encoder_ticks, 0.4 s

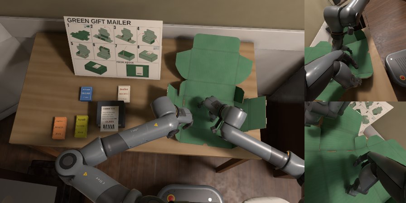R joints 27 35 -55 110 22 -61 36, 518 -17 19, 0 1 -100, 84 54 1, 45, tips 17 4 124, 27 87 125, 6 44 75, -13 40 67. L joints 42 71 -55 132 78 -61 -4, 423 117 107, -13 16 -98, -31 93 19, 16, tips 17 -24 124, 26 -69 125, 6 -44 75, -13 -40 66. Torso joints 660. Base. Camera 124 204 1213, 35 2 -94, 3 -100 -2
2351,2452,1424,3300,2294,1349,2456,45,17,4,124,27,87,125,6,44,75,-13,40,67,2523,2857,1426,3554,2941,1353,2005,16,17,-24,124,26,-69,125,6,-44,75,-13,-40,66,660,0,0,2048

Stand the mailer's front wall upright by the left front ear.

2334,2448,1415,3277,2266,1390,2458,30,18,18,124,27,87,124,6,44,75,-13,40,67,2507,2860,1417,3551,2946,1357,2002,16,16,-23,124,26,-69,125,6,-44,74,-13,-40,66,659,0,0,2048
